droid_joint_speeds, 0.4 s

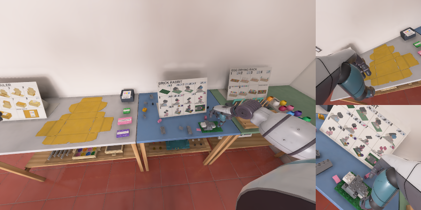R joints -15 60 24 114 53 -54 16, 503 -575 91, 0 0 -100, 100 -6 0, 44, tips 21 14 153, 21 103 155, 8 54 93. L joints 119 90 -92 121 75 -66 34, 589 478 394, 1 0 -100, -100 0 -1, 36, tips 21 -30 154, 30 -86 154, 5 -87 154. Torso joints 514. Base. Camera 169 -27 711, 69 -23 -69, -32 -95 0

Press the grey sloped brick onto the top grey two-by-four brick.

[-0.19, 0.14, 0.13, -0.07, 0.72, 0.16, -0.98, 0.58, 0.000, 0.000, 0.000, 0.000, 0.000, 0.000, 0.000, 0.000, 0.000, 0.00, 0.00, 0.00, 0.00, 0.00, 0.00, 0.00, 0.70, 0.000, 0.000, 0.000, 0.000, 0.000, 0.000, 0.000, 0.000, 0.000, 0.000, 0.000, 0.000, 0.000]
